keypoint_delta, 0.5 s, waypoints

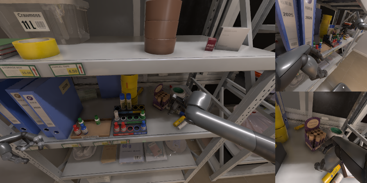R 197 453 450, -38 92 11, 32 2 95, 43, tips 17 17 124, 26 76 125, 6 77 125, -13 40 67. L -410 431 190, 66 71 -25, -35 -1 -94, 35, tips 17 -21 124, 26 -72 125, 6 -73 125, -13 -40 66. Base. Camera 1535, 0 58 81, 100 0 0

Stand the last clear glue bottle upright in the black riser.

R564509503531515537569504516t500500500i500500500m500500500r500500500 L498500500501500505499499496t500500500i500500500r500499499 B500500500
